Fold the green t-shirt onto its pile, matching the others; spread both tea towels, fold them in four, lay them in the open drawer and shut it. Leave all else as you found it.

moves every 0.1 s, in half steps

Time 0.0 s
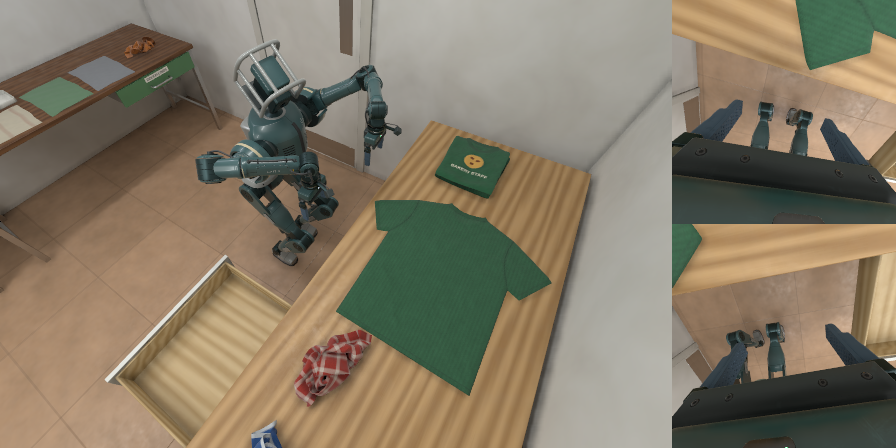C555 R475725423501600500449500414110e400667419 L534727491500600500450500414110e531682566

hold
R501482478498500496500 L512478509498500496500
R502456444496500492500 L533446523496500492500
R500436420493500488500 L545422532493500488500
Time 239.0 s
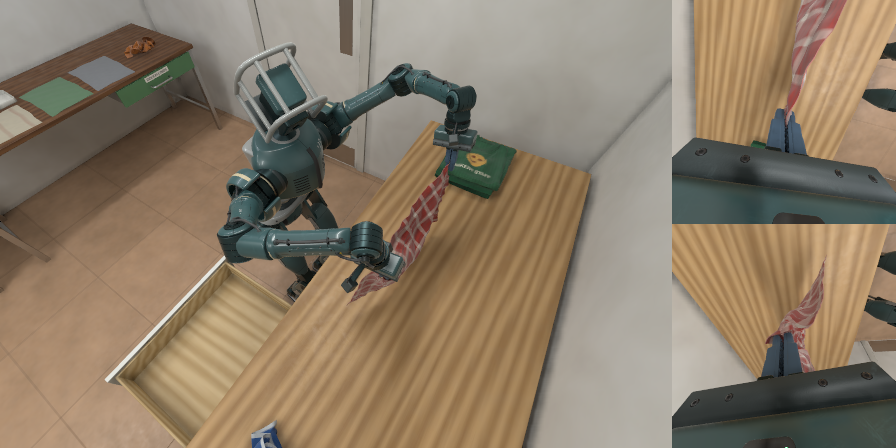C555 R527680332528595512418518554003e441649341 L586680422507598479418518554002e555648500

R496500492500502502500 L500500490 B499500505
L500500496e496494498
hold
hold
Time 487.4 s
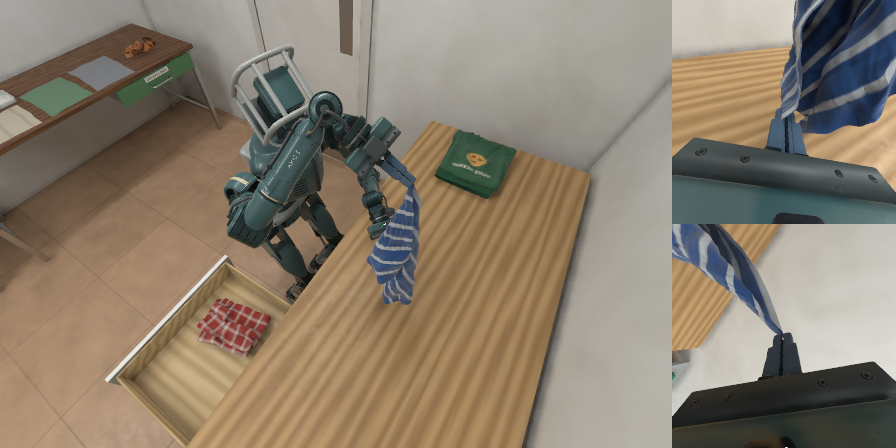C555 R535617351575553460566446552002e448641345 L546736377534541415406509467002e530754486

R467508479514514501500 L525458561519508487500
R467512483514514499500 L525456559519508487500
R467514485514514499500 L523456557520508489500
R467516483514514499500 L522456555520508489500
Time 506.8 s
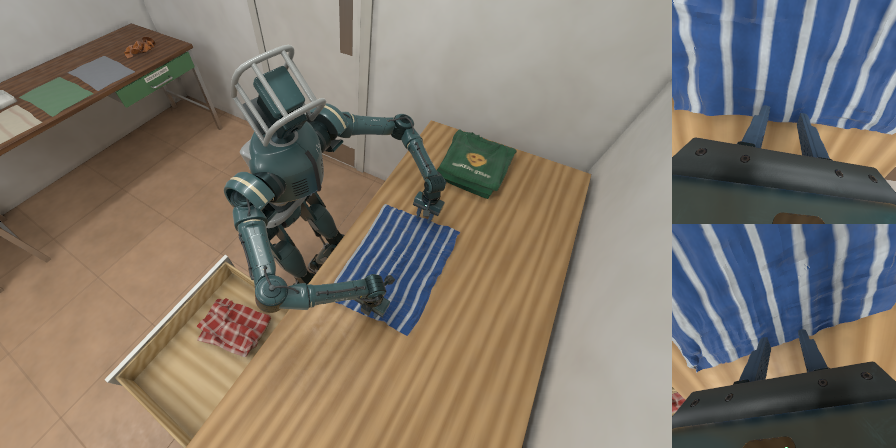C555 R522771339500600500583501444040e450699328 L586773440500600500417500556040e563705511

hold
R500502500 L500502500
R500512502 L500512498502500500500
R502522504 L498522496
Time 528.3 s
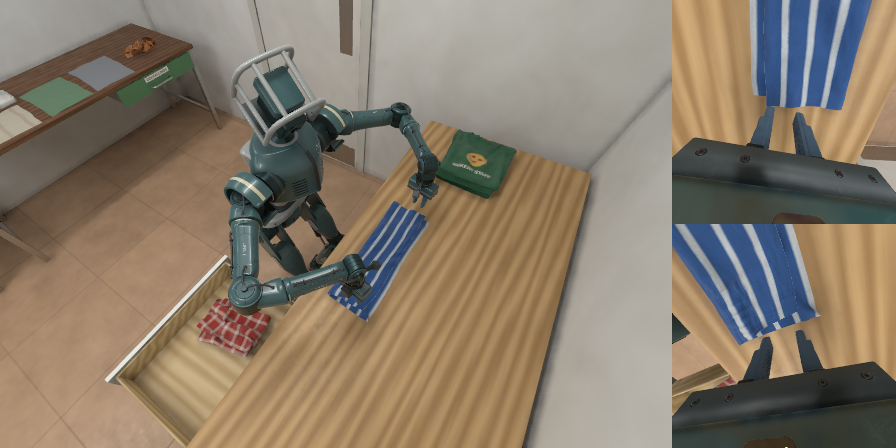C555 R509754346502600498571497430033e436691324 L579755448502600498429503570027e561699522

R506516500500540500500 L509516488500538498500
R506516500500538500500 L509516488500538500497
R506516502502538500500 L510516490500538500500
R506516502502540500500 L508516490502540500497
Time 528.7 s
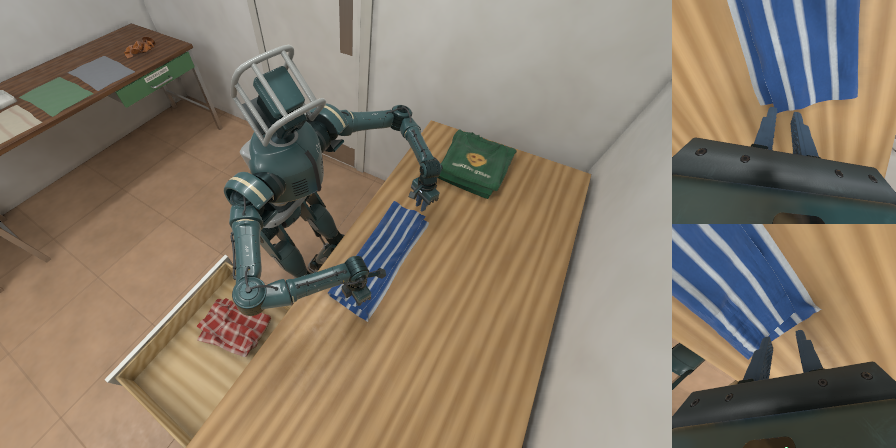C555 R510758346501600498545498411033e438693325 L582759445502600498454503589018e562700519

R506516500500540500500 L508518490502540500500
R504516500500538500500e506502502 L509518488500540500497e503500488
R504516500502538500500e508500502 L511516487500538500500
R506516500502538500500 L509514488500538500497
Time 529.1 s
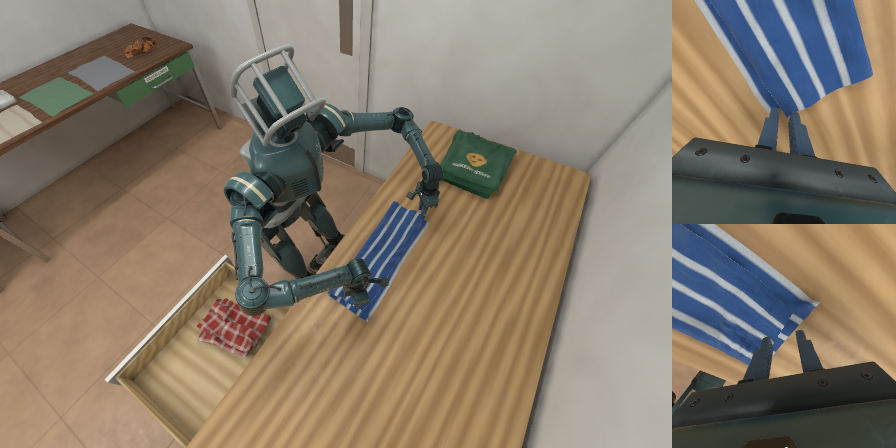C555 R511761346500600498518498402033e440694325 L583762442501600498481502598012e563701516

R506518500500540500500 L507516488500540500500
R506516502500540500500 L510516490500540498497
R506514502500538500500 L510516490502538498500
R506516500500538500500 L510516490502538500500
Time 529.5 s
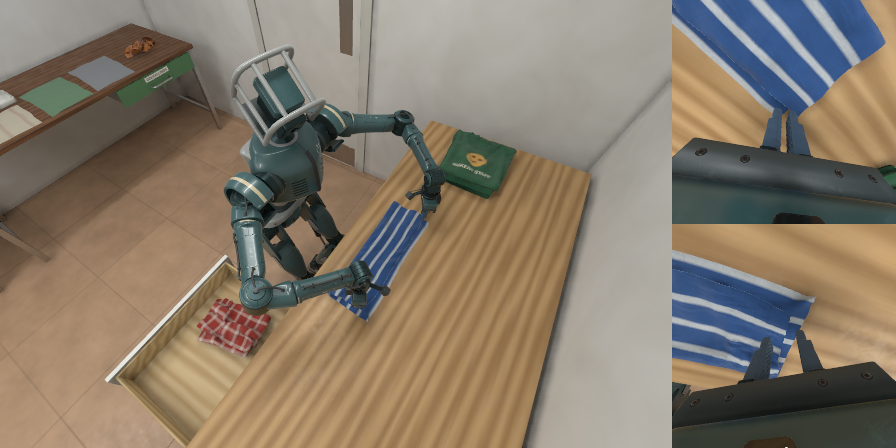C555 R512765346500600498490498401033e441696326 L585766440501600499510501600009e563702513

R504518500502540500500 L509516488502540500500
R504516502502540500500 L509516488500540500500
R506516500500540500500 L509516488500540500500
R506516500500538500500 L510516490500538500491
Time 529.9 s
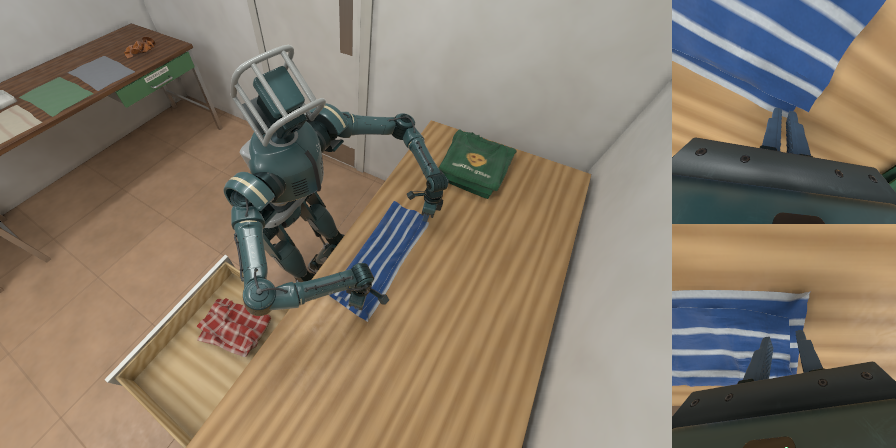C555 R513768346499600499465499406033e443699326 L587769438500600499534501594009e564704509

R506516500500538500500 L510516490500538498500
R506514500500536500500 L508516490500536498500e503498484
R504510502500522500500 L504510494500524500500
L502502496
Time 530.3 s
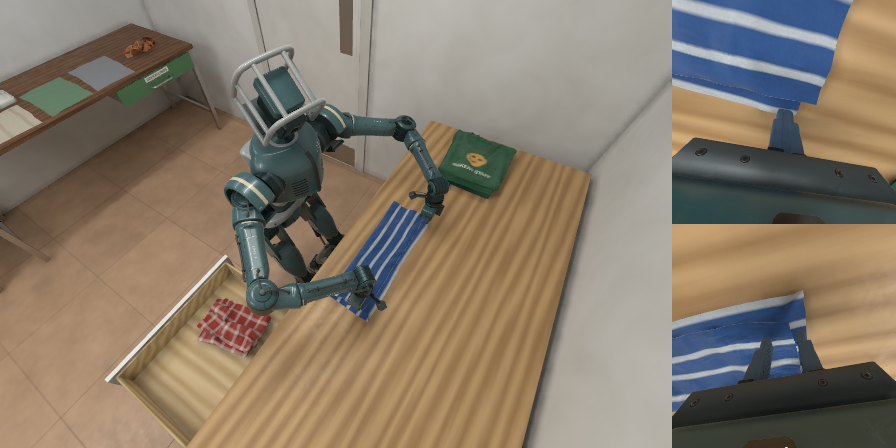C555 R514771346499600499444499417033e444701327 L588772436500600500556500583000e564704506

R500500500500502498500
Re496492498
hold
hold
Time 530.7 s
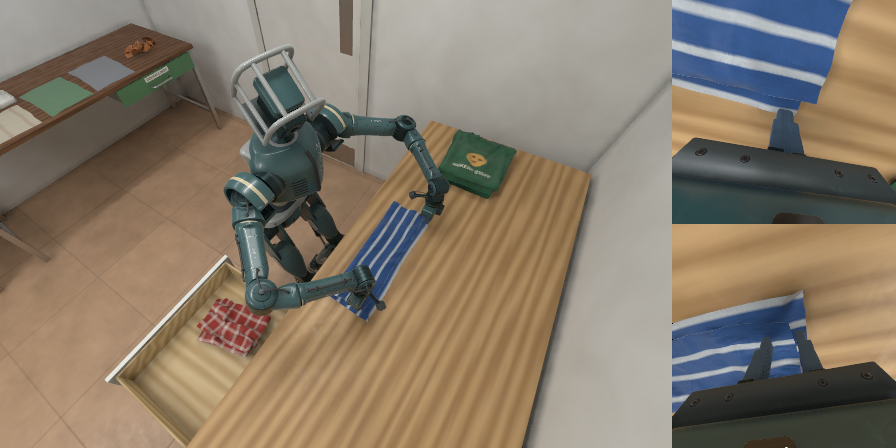C555 R514771346500600499444499417033e444700327 L589772436500600499556501583000e564703506

hold
hold
R500516500502498502500 L500520500502500500500
R502530498 L500536502
R502526498 L500532502
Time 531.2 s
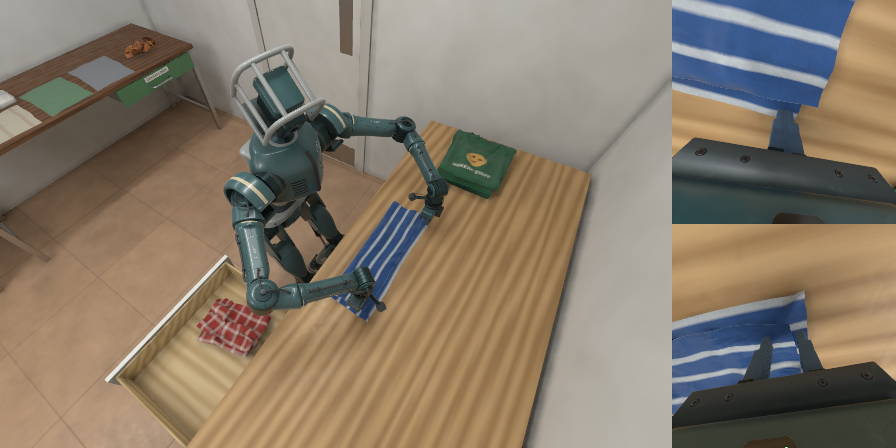C555 R514774346499600500444500417033e444701327 L588775436500600500556500583000e564705505

hold
R500500500
hold
hold
L500504500
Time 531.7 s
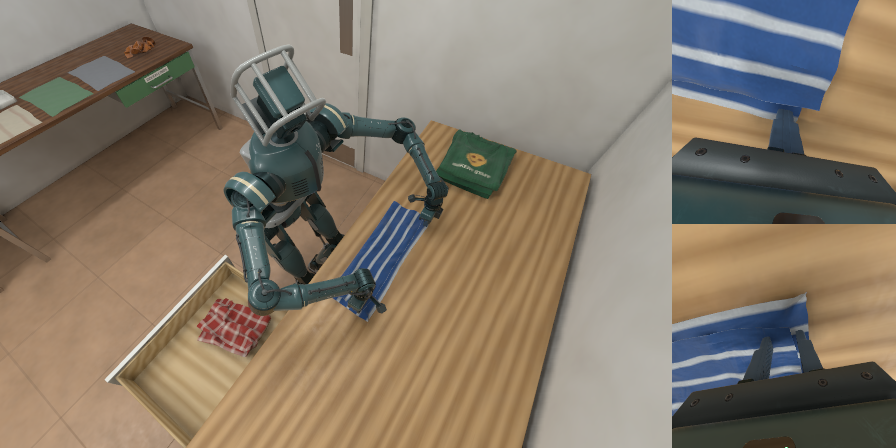C555 R515775346499600500444500417033e445702327 L588777436500600500556500583000e564706505

L500510500
L500514500
L500512500
L500514500
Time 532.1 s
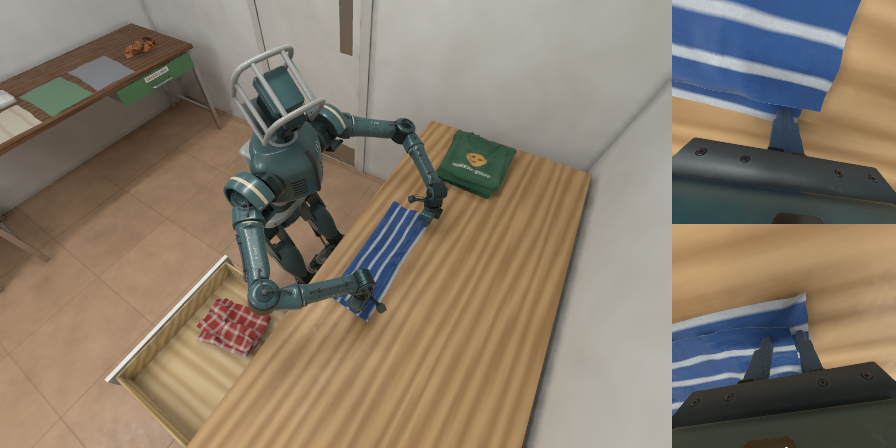C555 R514775346499600500444500417033e445702327 L589778436500600500556500583000e564706505

hold
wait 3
R502502500
R502504500
R502506500 L500512500
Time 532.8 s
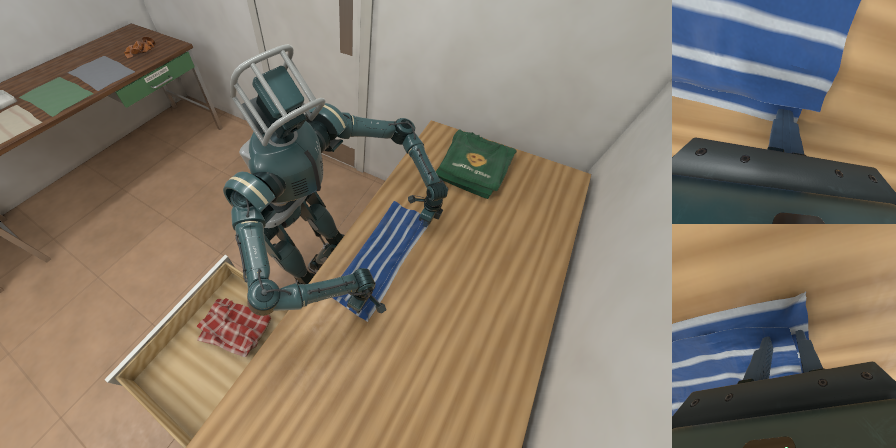C555 R514775346499600500444500417033e445702327 L589778436500600500556500583000e564706505

R502506500
R502506500
R500506500
R500506500
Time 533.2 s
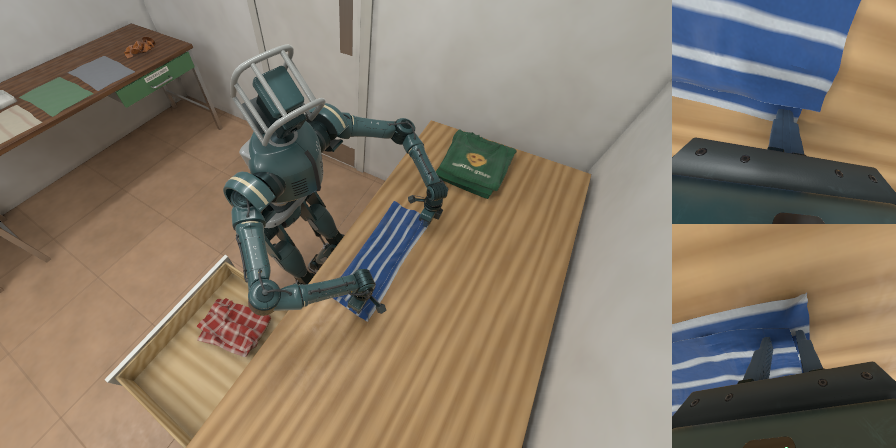C555 R515776346499600500444500417033e445702327 L589778436500600500556500583000e564706505

R500506500
hold
R502504500
hold
hold
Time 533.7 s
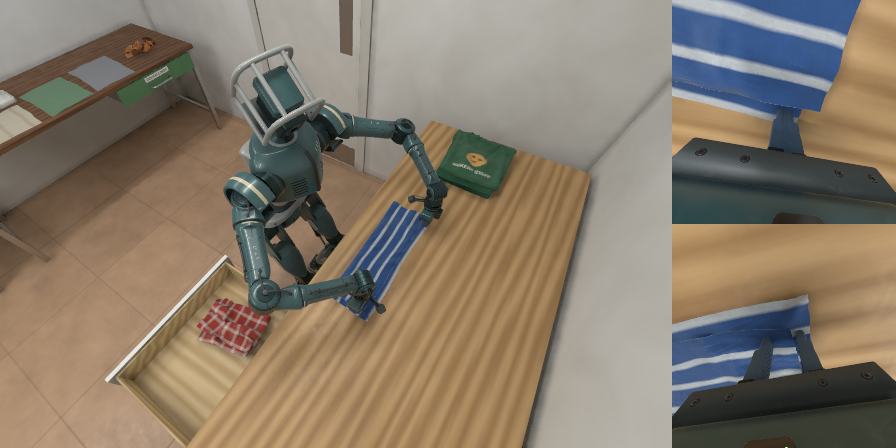C555 R514777346499600500444500417033e445703327 L589778436500600500556500583000e564706505

R502502498500500500493
R500502496
R498504494500500500490
R496504492
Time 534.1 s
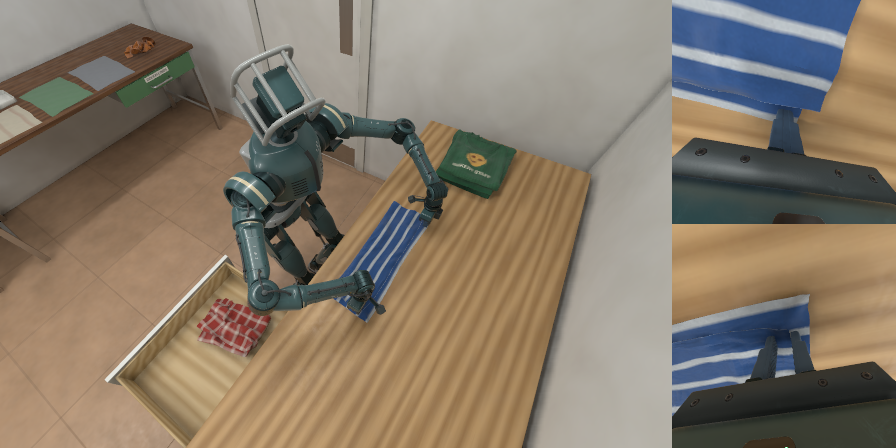C555 R514777345500600500444500417021e444703327 L589778436500600500556500583000e564706505

R496504492500500500490
R496506492
R496506494500500502495
R496506492
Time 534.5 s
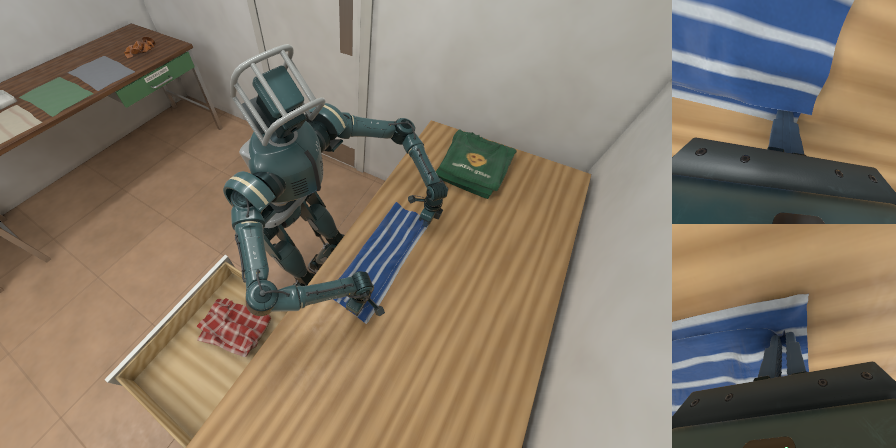C555 R513777344500600500445500417008e443703327 L589778436500600500556500583000e564706505

R496506490 L500514500
R496506490
R496506492
hold
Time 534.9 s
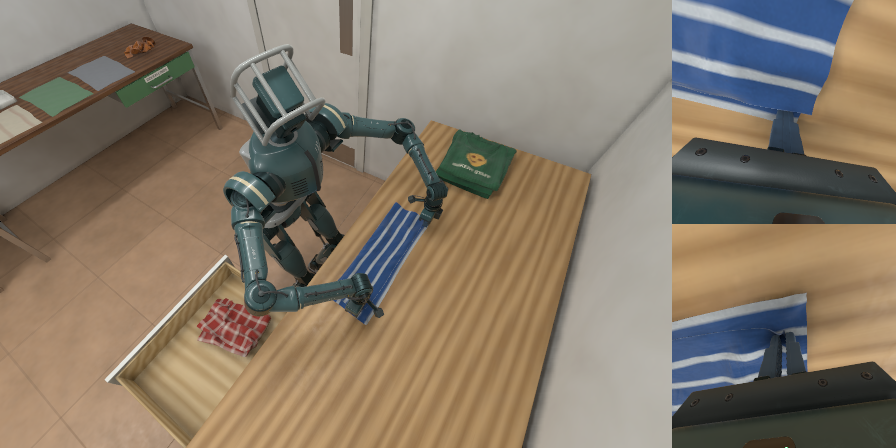C555 R513777343500600500445500417008e442703327 L589778436500600500556500583000e564706505

R498506496
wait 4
R502498498500502500500
R500494496
R502488496498502500495
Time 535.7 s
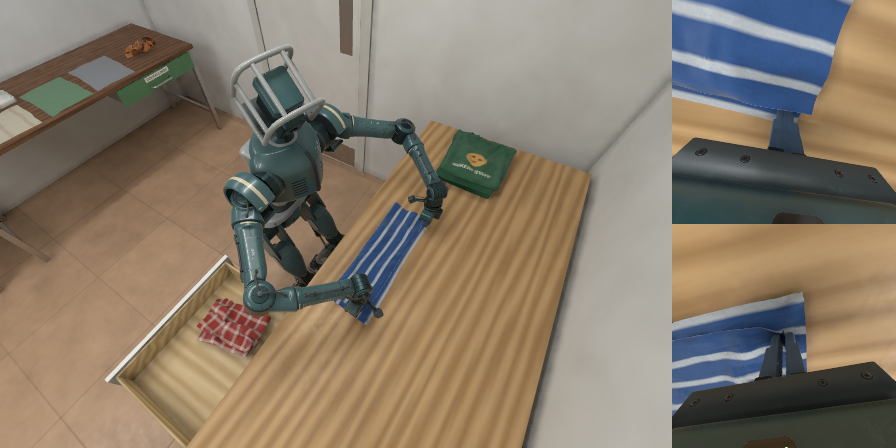C555 R512776342500600501444500417007e442702326 L589778436500600500556500583000e564706505

R502484498
R504482498 L500512500
R504482498
R504482498
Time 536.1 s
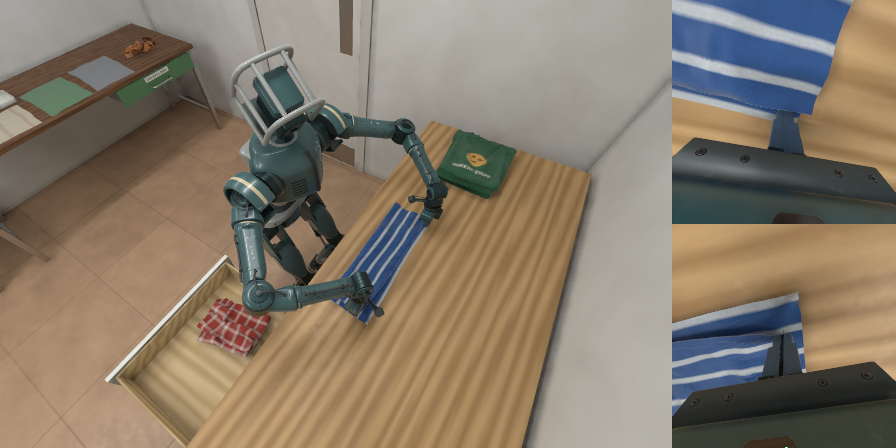C555 R513772342500600500443500418002e442701326 L589778436500600500556500583000e564706505

R504482498
R502488498
hold
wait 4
R502504500
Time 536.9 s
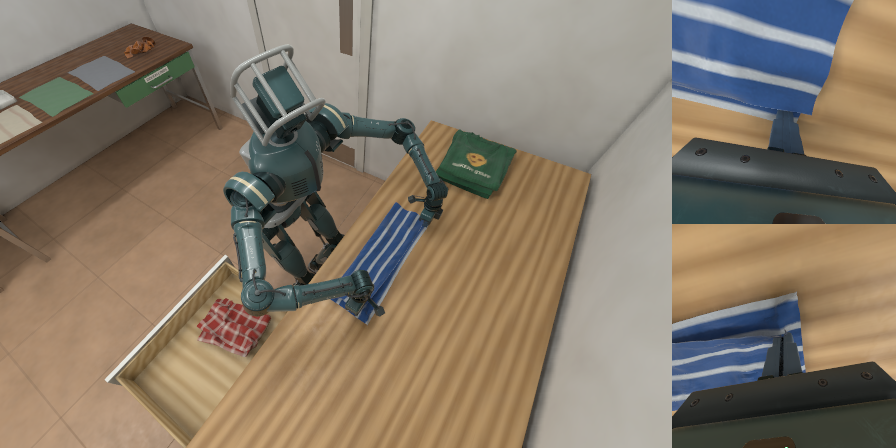C555 R513770342500600500443500418002e441700326 L589778436500600500556500583000e564706505

hold
hold
hold
hold
R504498496504500496500
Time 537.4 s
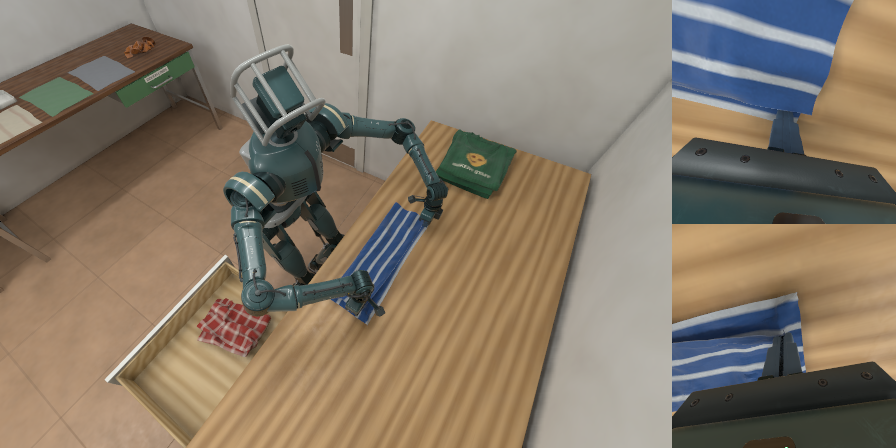C555 R513770342500600500444500417002e442700326 L589778436500600500556500583000e564706505

R508494490508500494500
R509494488512500491500
R509494488512500491500
R507492488512500491500 L500514502
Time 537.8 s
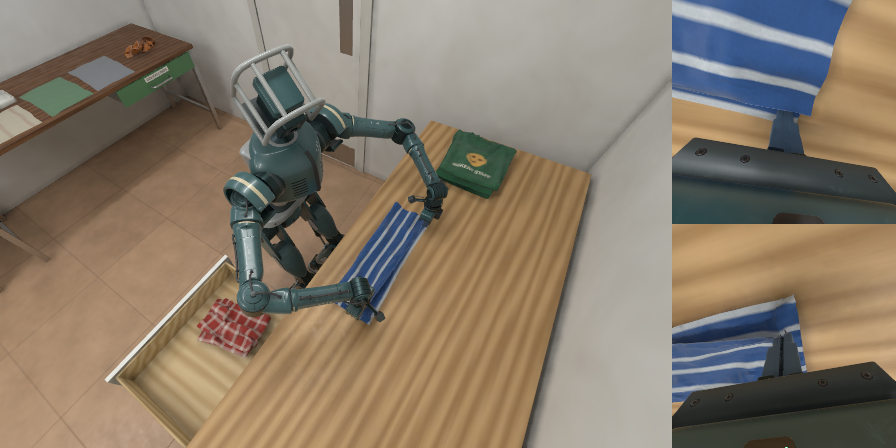C555 R515769339506600508444510418002e439700326 L589778436500600500556500583000e564706505

R508494490510498494500
R508500490510498494500
R508506490510500494500
R508510490512502493500
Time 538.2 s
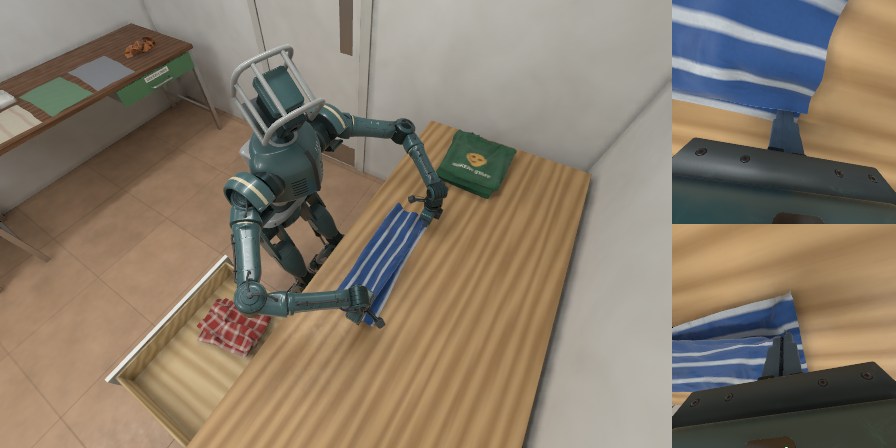C555 R516769337511598515445518419002e437701325 L589778436500600500556500583000e564706505

R508510492510500494500
R508510492510500494500
R508510492510500494500
R508508492510500494500
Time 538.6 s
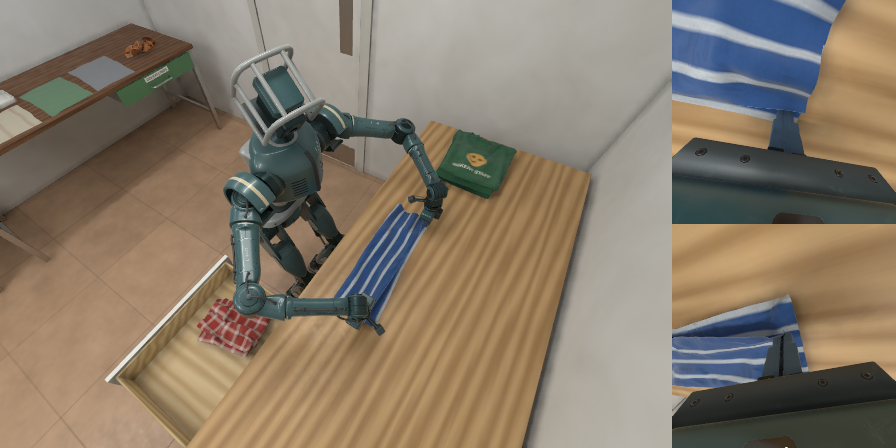C555 R517770336515597521446526420002e435703325 L589778436500600500556500583000e564706505

R508508492510500494500
hold
R502504498502500498500
hold
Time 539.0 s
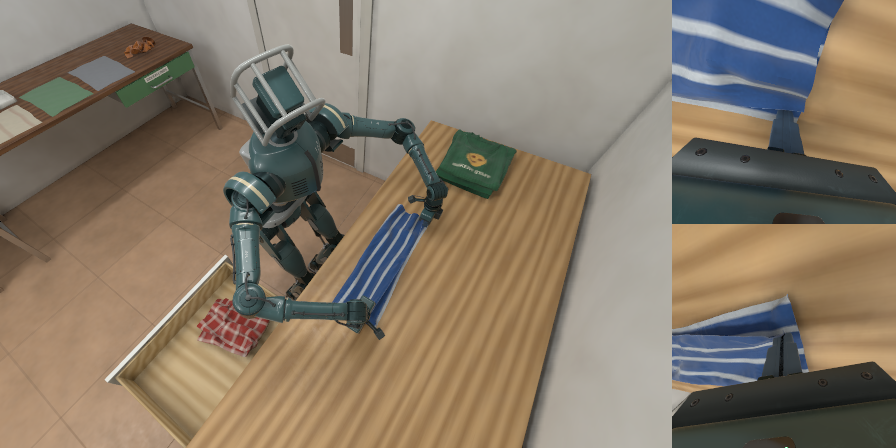C555 R518771335518595525447531421002e435704326 L589778436500600500556500583000e564706505

hold
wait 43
R502502498502500500500 L500504500
R502504498504500498500 L502494500
R502506498506500498500 L502484500
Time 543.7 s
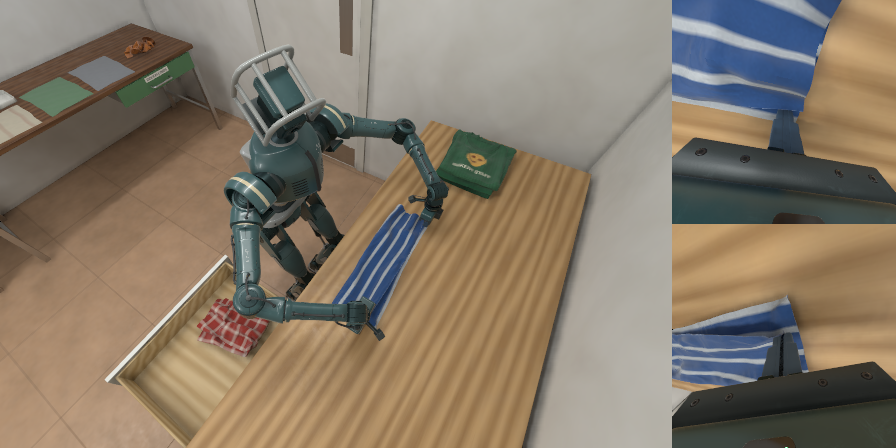C555 R518772335518595527447533422002e435705326 L589777436500600500556500583000e564706505

R500506498506500498500 L502474500500502500510
R500506498504500498500 L502468496500502500508
R502506498504500498500 L502466496500500500511
R502506496504500496500 L502466496
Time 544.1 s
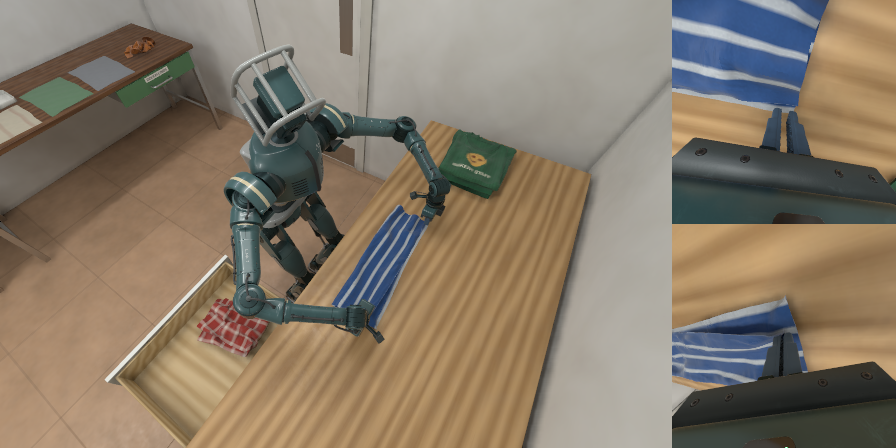C555 R518773334520593530448536423002e434706326 L589771436500600500556500583011e564704505

R500508496504500496510 L502464496500500500507
R498506496502500498507 L498464494
R498502498502500500509 L496464492500500500506
R500498498 L494464492
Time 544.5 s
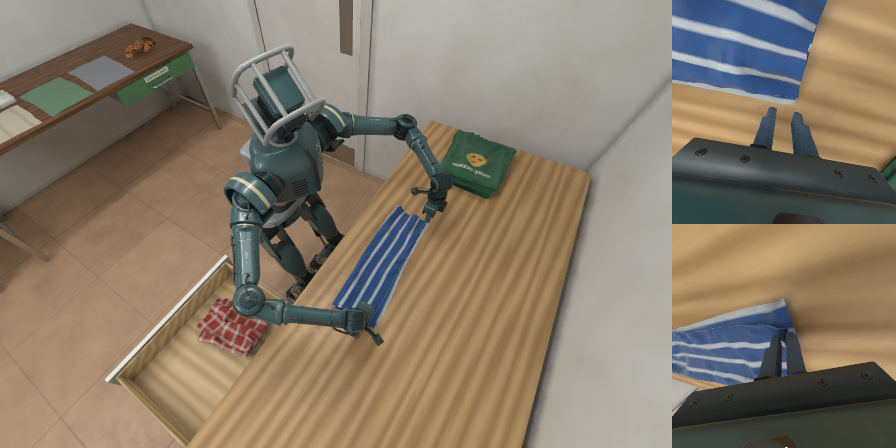C555 R518774334521592532448538423012e434706326 L589763434500600500556500583022e565701505

R498498496500500500509 L494466490500500500505
R494496490496500502500 L489470484
R487492481492500504503 L483474475500500500506
R485490477492500506500 L479476471
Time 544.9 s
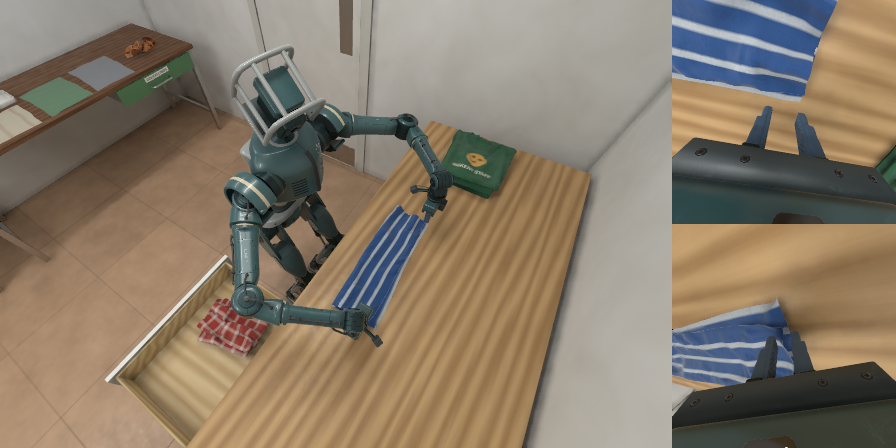C555 R516773331519594528447534422020e433706326 L586757430500600500556500583033e565699503

R485488479492500506504e496482496 L479478471
R488480493490500506500 L483484477
R492470508490500506504 L489488482500500500505
R495466516490500506500 L491492486
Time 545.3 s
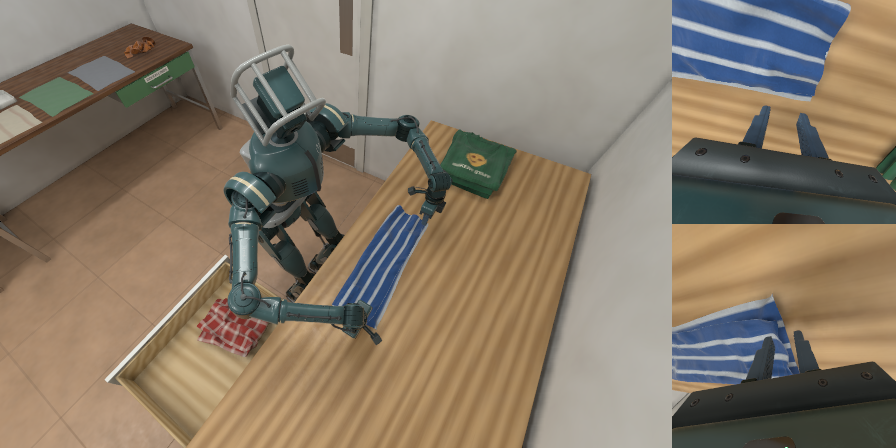C555 R514768330515596523446527420028e432702325 L583754426500600500556500583038e566698499

R495466518490500506504 L491492486500500500503
R495464518490500506500 L491492486
R495464518492500506504 L491492486500500500503e501490486
R495464518492500506500 L491494486
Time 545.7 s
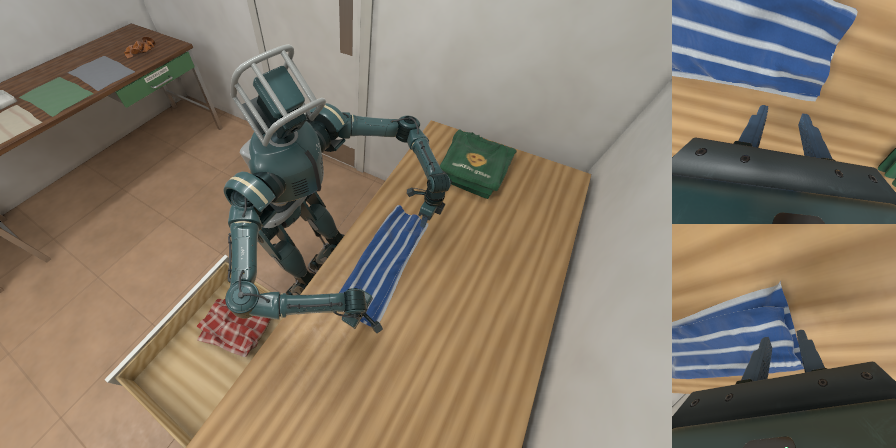C555 R513760334511598516445519419036e432698324 L581752423500600500556500583044e566697497

R495466516490500506504 L491492486
R497466518490500506500 L491492488
R497466518490500506504 L491492488500500500505
R495466518490500506500 L491494486
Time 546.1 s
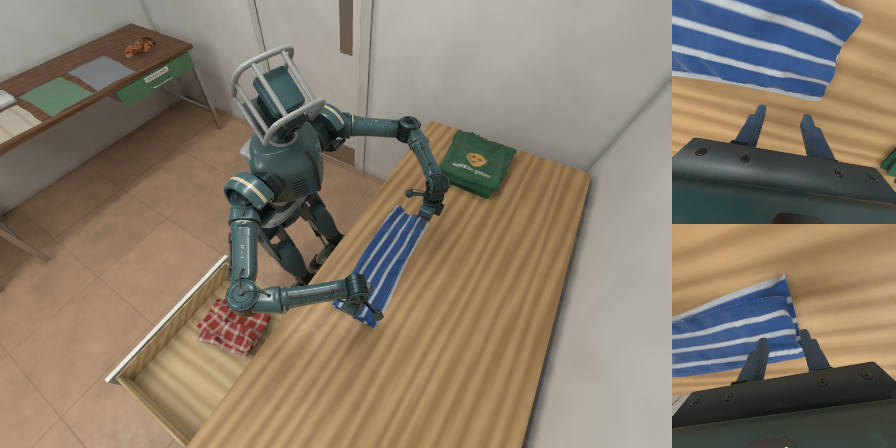C555 R512753338506599509444511418044e434695324 L580751420500600500556500583049e566696494

R495466516492500506500 L491494486
R496478510 L496496492
R500492504498500502500
hold
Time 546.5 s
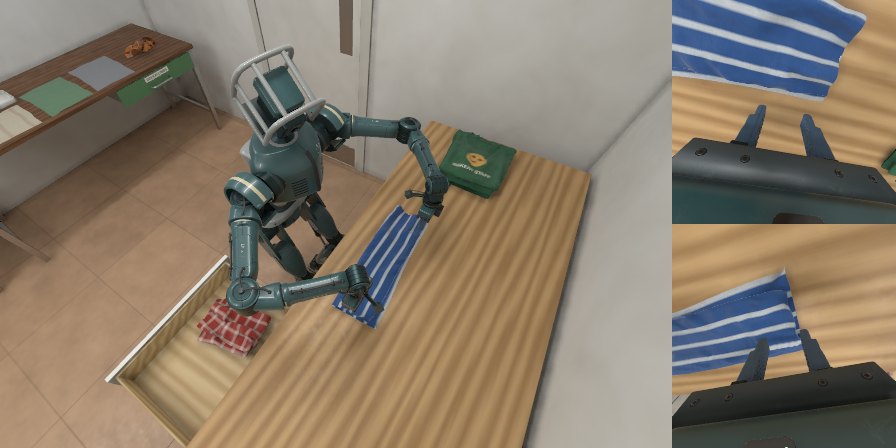C555 R511749340504600506444507418044e435693324 L579750419500600500556499583049e566696493

hold
R501502526 L493502488
R500504552498500502503e514494501 L487504477500500500503
R501504566 L485506469
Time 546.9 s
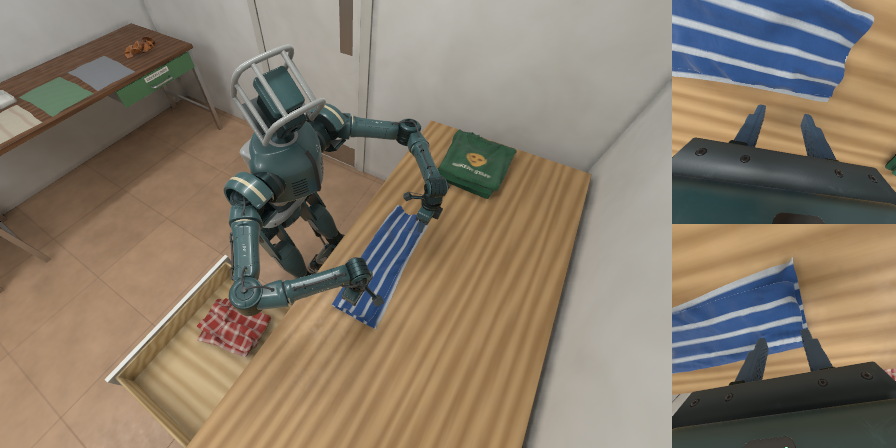C555 R511750346503600505444506418047e437693324 L577750416500600500557500582052e566696490

R501504564498500502500 L487506471
R503504566498500502500 L485504471
R501504566498500502504 L485504473
R501504566498500500500 L485506473
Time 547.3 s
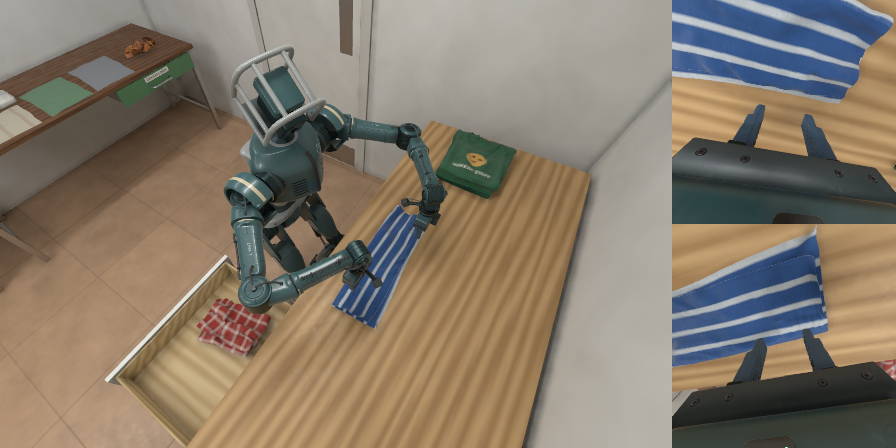C555 R512751360502600503444504417051e442693325 L574751410500600500556499583052e565697485

R501504564498500500500 L485506471
R503504564498500502500 L485506471500500500503
R503504566498498502504 L485506471
R503504566498498502500 L485506473
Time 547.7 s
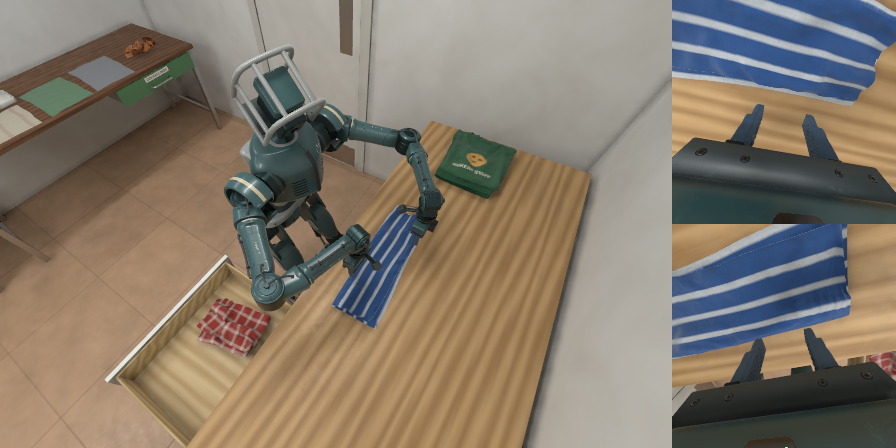C555 R512752374501600501444502417055e450694328 L571753403500600500557499582055e564698479

R503504562498500502500e547498518 L485506473498498502500
R510512556496500498500e545500518 L479514471500498504500e491504472
R518520549496498494500e543508520 L473522471502498506500e489504466
R522526547498498494500e541516522 L469526469504498506500
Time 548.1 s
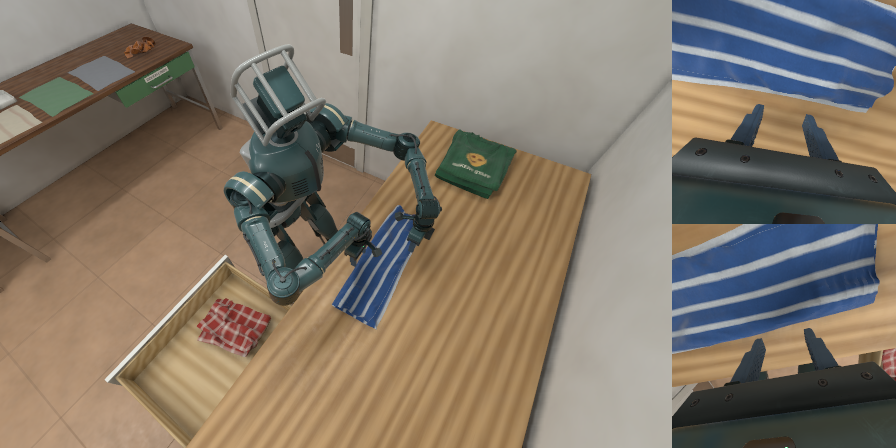C555 R514755385502600498445500417055e459695332 L566756398497600501555501583055e562698473

R522528547498498494500e541518524 L471528471504498506500
R524528547496498492500e541512524 L471526471504498506500
R524526547496498492500e541512526 L471526471504498506500
R524526545496498492500 L469526469504498506500
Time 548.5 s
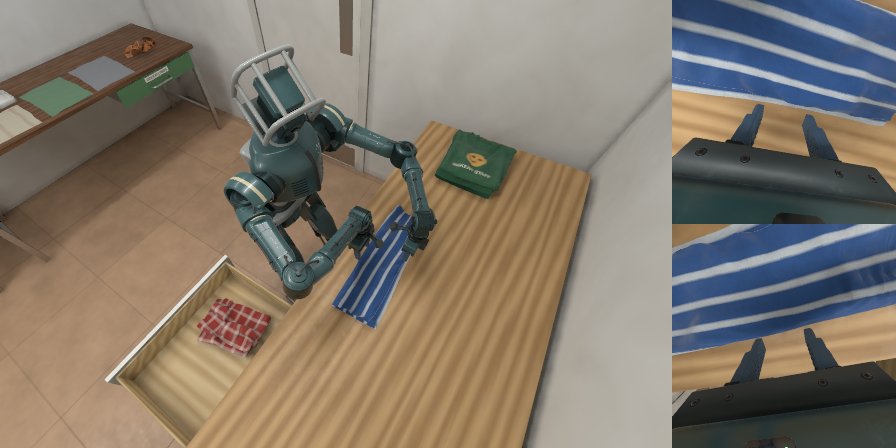C555 R519760395507600496446500416055e468698337 L560761391493600505554500584055e558701465

R522526547496498494500 L471526469504498506500
R522526547496498494500 L471526469504498506500
R522524543498498494500 L473526473504498506500
R513514527 L481516483
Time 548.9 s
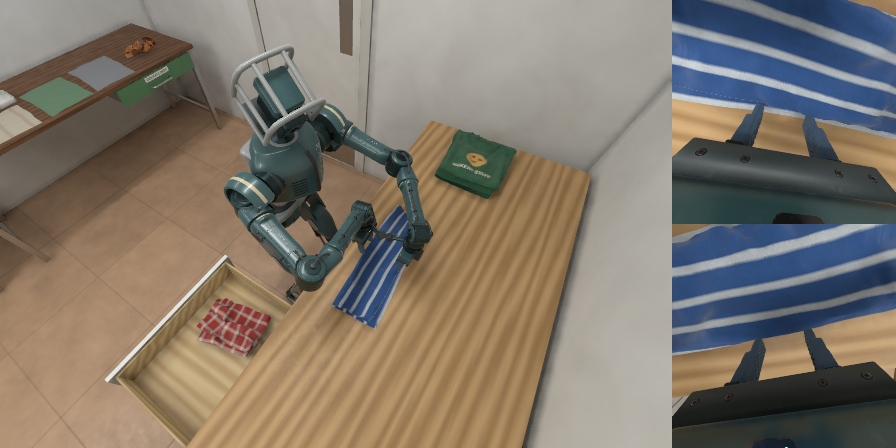C555 R524765404511599493447500415055e476701344 L554767386488599508553500585055e553704456

R504506510500500498500
hold
hold
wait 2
R500498500
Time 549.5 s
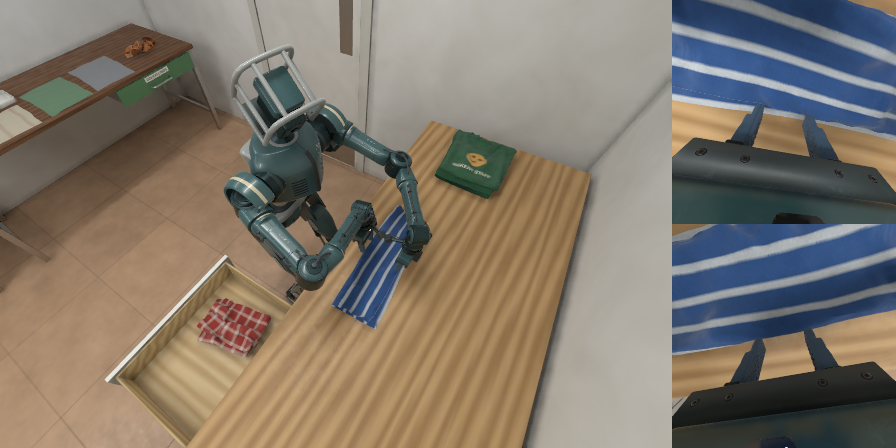C555 R524766404512599493447501415055e477702345 L554767385488599508553500585055e553705455

R498498500
hold
hold
hold
R506516498 L502518500
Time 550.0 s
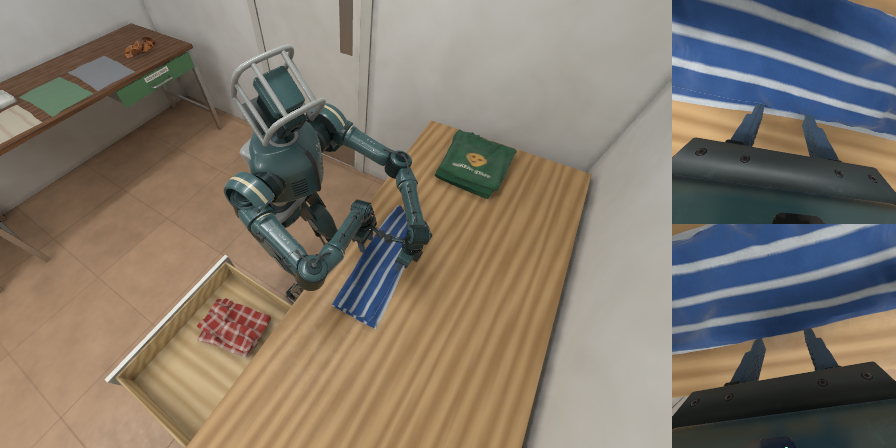C555 R523765404512599493447501415055e477702345 L554767385488599508553500585055e553705455

R510534494498500500500 L504534498
R512544493 L502544498500500502500
R512540493 L504538498
R508524496 L502526500
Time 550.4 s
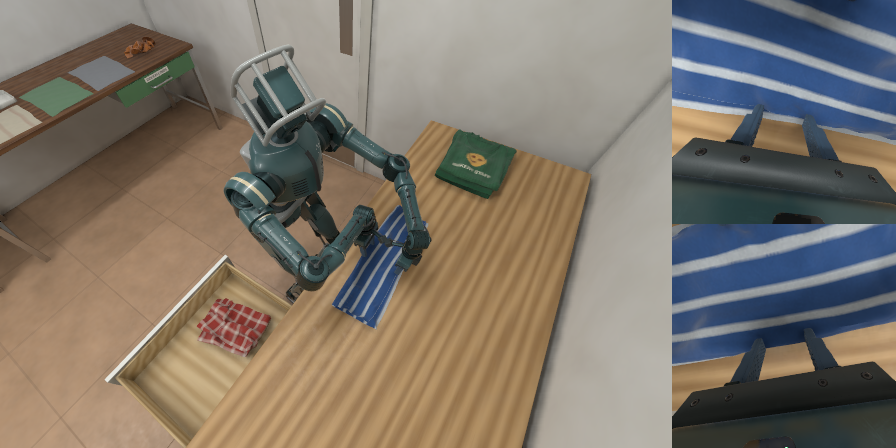C555 R526773403512599492447500415055e477706346 L555774385487599508553500585055e551709454

R504510498
hold
hold
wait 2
R500502500 L500502500
